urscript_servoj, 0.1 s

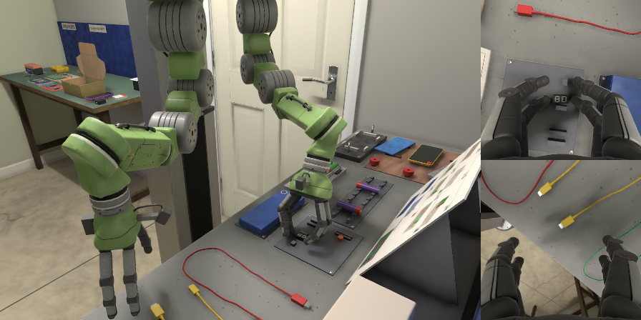R joints 71 -19 75 58 65 -151 47, 221 -570 82, 3 2 -100, 58 -82 0, 126, tips 18 -74 147, 18 74 147, -18 74 147, -18 -74 147. L joints -44 3 67 22 47 -91 65, 422 -251 28, -4 -44 -90, -100 7 1, 36, tips 18 26 147, 18 -26 147, -18 -26 147, -18 26 147. Torso joints 724. Base. Camera 638 -876 537, -46 77 -44, 87 50 -3
servoj([1.2347, -0.3386, 1.3079, 1.0143, 1.1301, -2.6323, 0.8281]) # right
rq_move(0) # right
set_thumb([0.018, -0.074, 0.147]) # right
set_index([0.018, 0.074, 0.147]) # right
set_middle([-0.018, 0.074, 0.147]) # right
set_ring([-0.018, -0.074, 0.147]) # right
servoj([-0.7682, 0.0528, 1.1690, 0.3910, 0.8258, -1.5842, 1.1278]) # left
rq_move(183) # left
set_thumb([0.018, 0.026, 0.147]) # left
set_index([0.018, -0.026, 0.147]) # left
set_middle([-0.018, -0.026, 0.147]) # left
set_ring([-0.018, 0.026, 0.147]) # left
set_torso([0.724])
set_base([0.000, 0.000, 0.0000])

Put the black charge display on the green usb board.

servoj([-0.7685, 0.0516, 1.1701, 0.3918, 0.8254, -1.5845, 1.1289]) # left
rq_move(189) # left
set_thumb([0.018, 0.023, 0.147]) # left
set_index([0.018, -0.023, 0.147]) # left
set_middle([-0.018, -0.023, 0.147]) # left
set_ring([-0.018, 0.023, 0.147]) # left
set_base([0.000, 0.000, 0.0001])
